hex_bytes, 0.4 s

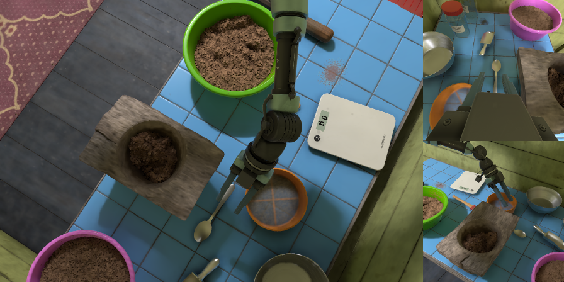R 37 822 31, -37 74 -55, -83 0 56, 40. Camera 971, -1 98 21, 100 1 0

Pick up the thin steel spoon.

6D5805954800800800800
